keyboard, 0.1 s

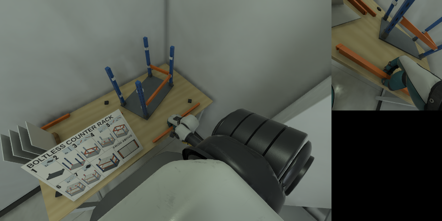R 44 792 378, 0 100 0, -63 0 78, 9, tips 15 36 124, 24 59 125, 6 59 125, -10 41 58, -21 38 54. Base. Head -38 57. Camera 809, 0 84 54, 100 0 0

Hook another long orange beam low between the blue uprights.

> r8 x9
